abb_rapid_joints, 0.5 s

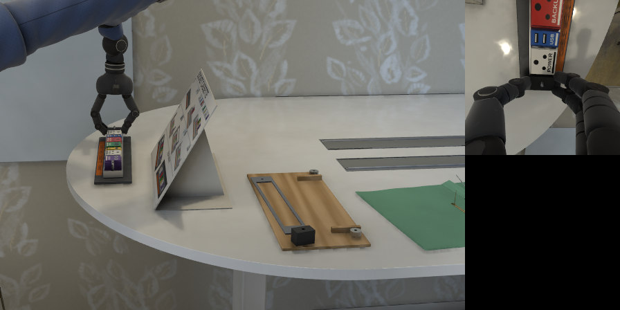R joints 106 -14 -107 89 -67 18 31, 590 355 1103, -4 2 -100, -96 29 5, 39, tips 0 -32 176, 15 30 177, -15 29 178. Torso joints 854. Base. Camera 26 -1664 1728, 41 85 -32, 90 -43 2
MoveAbsJ [106.2,-14.0,-107.4,89.3,-67.0,17.8,31.4], vmax, fine, tool0;
g_MoveTo 38.8;
Set_thumb [0.0,-31.8,175.9];
Set_index [15.2,29.6,177.2];
Set_middle [-15.2,29.4,177.7];
Set_torso [853.5];
Set_base [0.0,0.0,0.0];

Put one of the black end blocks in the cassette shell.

MoveAbsJ [106.0,-14.0,-107.5,89.2,-66.9,17.6,31.3], vmax, fine, tool0;
g_MoveTo 42.5;
Set_thumb [0.0,-34.5,176.0];
Set_index [15.2,31.8,177.4];
Set_middle [-15.2,31.8,177.8];
Set_base [-0.1,0.0,0.0];
